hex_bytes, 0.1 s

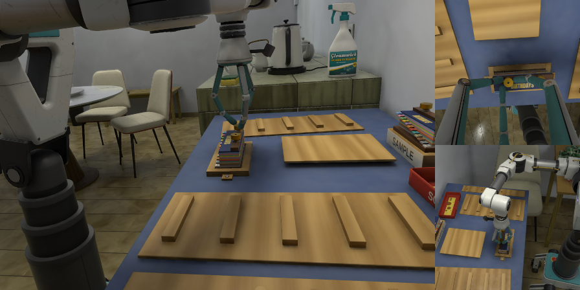R 36 202 752, 0 100 0, -67 0 -74, 24, tips 0 -17 197, 17 13 198, -16 -5 196. Camera 1084, -3 32 95, 100 8 0

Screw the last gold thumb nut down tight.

800800800800800800C048007F48057F27F3800809843804
